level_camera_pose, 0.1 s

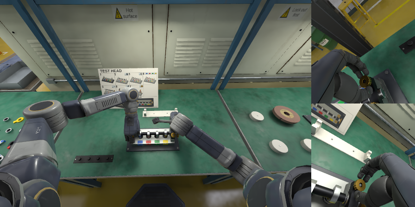R 97 587 341, 0 100 1, 13 -1 99, 24, tips 14 26 124, 23 66 125, 6 66 125, -10 43 56, -22 42 51. L -133 590 279, 0 100 0, -5 0 100, 24, tips 16 -27 124, 24 -65 124, 6 -66 124, -10 -43 56, -22 -42 51. Base. Camera 710, 0 75 66, 100 0 0
R524647335500600501513499599024t500500500i500500500m500500500r500500500l500500500 L467647320500600500495500600024t500500500i500500500m500500500r500500500l500500500 B500500500

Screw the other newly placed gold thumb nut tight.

R524647335500600500513500599030t501498500i500503500m500503500l501500500 L467647320500600500496500600028t499502500i500498500m500498500l501501501
